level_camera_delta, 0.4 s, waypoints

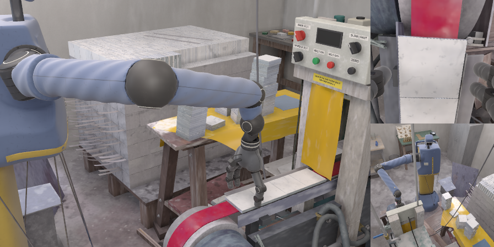R 202 774 1225, -3 100 5, -50 -5 86, 109, tips 0 -67 177, 15 65 178, -15 65 178. Base. Camera 1655, 0 39 92, 100 1 0

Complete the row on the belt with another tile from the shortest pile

R500477501495500498505t500497500i500503500m500503500 B500500500
